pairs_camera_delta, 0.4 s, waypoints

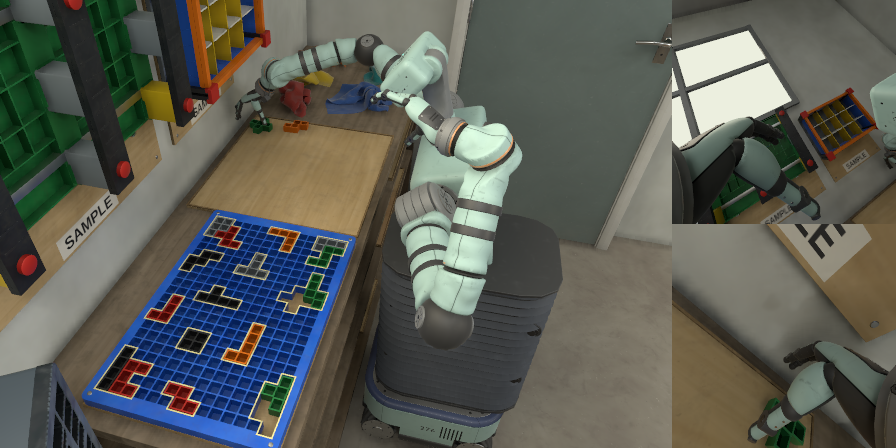R -279 -344 1744, -2 76 65, -93 -25 27, 81, tips 13 -10 104, 18 88 104, 3 89 106. L 106 -188 960, -53 3 85, 58 74 34, 81, tips 13 10 103, 18 -89 104, 3 -90 105. Base. Camera 954, 2 -76 -65

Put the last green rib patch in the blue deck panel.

R: position x=-1 y=+0 z=-1 rotation rx=+0.1 ry=+0.0 rz=+0.0 thumb thumb_x=+0 thumb_y=+0 thumb_z=+0 index index_x=+0 index_y=+0 index_z=+0 middle middle_x=+0 middle_y=+0 middle_z=+0 | L: rotation rx=+0.1 ry=+0.0 rz=+0.0 | base forward=+9 left=-48 turn_left=+0.1
